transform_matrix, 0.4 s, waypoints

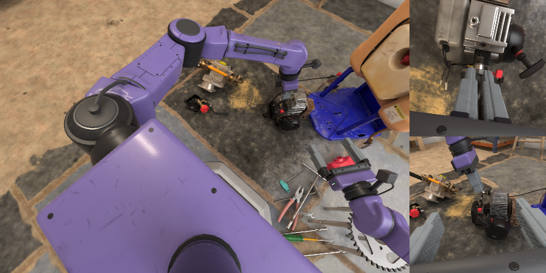R 478 -114 305, 60 77 -20, 80 -59 11, 94. L 641 98 200, 20 -22 -95, -74 -68 0, 9. Camera 92 40 806, 28 26 -92, 69 -73 0
right matrix: 0.038 0.800 0.599 0.478 0.227 -0.590 0.774 -0.114 0.973 0.107 -0.204 0.305; gripper: 0.094
left matrix: 0.645 -0.737 0.201 0.641 -0.702 -0.676 -0.225 0.098 0.301 0.004 -0.953 0.200; gripper: 0.009

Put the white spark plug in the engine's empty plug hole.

left matrix: 0.640 -0.745 0.187 0.643 -0.713 -0.667 -0.215 0.096 0.285 0.004 -0.958 0.198; gripper: 0.000
